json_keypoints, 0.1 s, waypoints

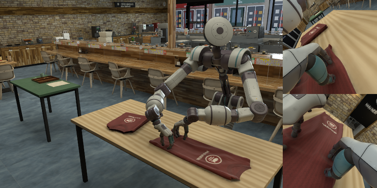R 822 29 24, 0 0 -100, 1 100 0, 40, tips 21 27 153, 30 88 154, 6 87 155. L 644 26 24, -1 0 -100, 0 100 0, 40, tips 21 -26 153, 30 -87 155, 6 -87 154. Base. Camera 2004 1026 909, -66 -69 -30, -72 70 -4
{"right": {"points": [822.6, 28.5, 143.6, 821.9, -1.1, 23.5, 822.5, 58.9, 23.7], "thumb": [21.0, 26.8, 153.4], "index": [29.7, 87.5, 154.4], "middle": [6.0, 86.8, 154.6]}, "left": {"points": [645.5, 26.4, 143.5, 644.5, 56.5, 23.5, 644.4, -4.0, 23.6], "thumb": [21.1, -26.5, 153.1], "index": [29.7, -87.4, 154.7], "middle": [5.9, -87.4, 154.1]}, "base": [0.0, 0.0, 0.000]}

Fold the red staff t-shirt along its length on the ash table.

{"right": {"points": [823.0, 27.3, 141.0, 822.1, 1.0, 20.9, 823.3, 54.9, 21.2], "thumb": [21.0, 30.6, 153.3], "index": [29.7, 84.8, 154.4], "middle": [6.0, 83.2, 154.5]}, "left": {"points": [645.3, 26.9, 141.2, 644.1, 54.1, 21.2, 644.3, -0.5, 21.3], "thumb": [21.1, -29.2, 153.0], "index": [29.7, -83.7, 154.6], "middle": [5.9, -84.7, 154.1]}, "base": [-0.1, 0.2, 0.000]}
